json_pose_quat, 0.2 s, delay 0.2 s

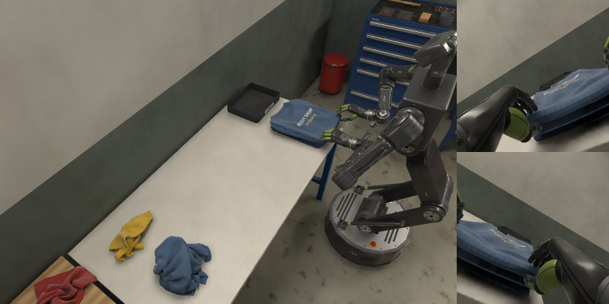R 369 -105 71, 69 15 -71, 72 -5 69, 23, tips 15 28 125, 21 66 125, 4 66 126, -13 66 121, -27 68 109. L 368 98 70, 70 -11 -71, -72 -7 -69, 23, tips 15 -28 125, 21 -66 125, 4 -66 125, -12 -66 122, -28 -68 110. Base. Camera 63 1382 1294, 42 -54 -73, -82 -56 -6
{"right": {"position": [0.369, -0.105, 0.071], "rotation": [0.206, 0.652, 0.656, 0.319], "gripper": 0.023, "thumb": [0.015, 0.028, 0.125], "index": [0.021, 0.066, 0.125], "middle": [0.004, 0.066, 0.126], "ring": [-0.013, 0.066, 0.121], "little": [-0.027, 0.068, 0.109]}, "left": {"position": [0.368, 0.098, 0.070], "rotation": [0.219, -0.660, 0.647, -0.312], "gripper": 0.023, "thumb": [0.015, -0.028, 0.125], "index": [0.021, -0.066, 0.125], "middle": [0.004, -0.066, 0.125], "ring": [-0.012, -0.066, 0.122], "little": [-0.028, -0.068, 0.110]}, "base": [0.000, 0.000, 0.000]}

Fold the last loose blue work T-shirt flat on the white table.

{"right": {"position": [0.350, -0.105, 0.074], "rotation": [0.201, 0.654, 0.659, 0.312], "gripper": 0.025, "thumb": [0.015, 0.027, 0.124], "index": [0.021, 0.067, 0.125], "middle": [0.004, 0.067, 0.126], "ring": [-0.013, 0.067, 0.122], "little": [-0.027, 0.069, 0.109]}, "left": {"position": [0.351, 0.098, 0.072], "rotation": [0.213, -0.660, 0.651, -0.308], "gripper": 0.026, "thumb": [0.015, -0.026, 0.125], "index": [0.021, -0.067, 0.125], "ring": [-0.012, -0.068, 0.122], "little": [-0.027, -0.069, 0.110]}}
